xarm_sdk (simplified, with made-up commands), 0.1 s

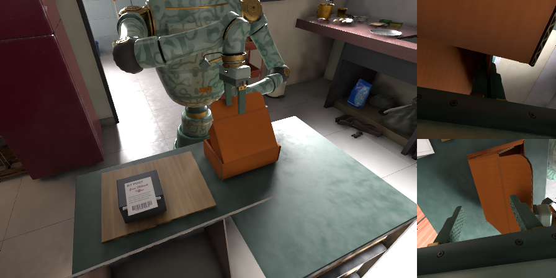R 500 -40 1058, 17 -1 -99, -99 0 -17, 72. L 489 102 934, 99 5 -10, -6 100 -3, 2. Base. Camera 1051 -347 1412, -74 29 -61, 38 92 -2
right.set_servo_cartesian([500.1, -40.3, 1058.5, -170.2, -0.4, -89.8])
right.set_gripper_position(557)
left.set_servo_cartesian([489.4, 102.0, 934.3, -161.3, 83.9, -158.3])
left.set_gripper_position(18)
base.move(0.0, 0.0, 0.0)

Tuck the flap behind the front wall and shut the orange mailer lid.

right.set_servo_cartesian([483.5, -40.7, 1042.7, -172.3, -0.3, -89.8])
left.set_servo_cartesian([489.4, 101.9, 934.7, -159.7, 84.3, -156.6])
left.set_gripper_position(3)
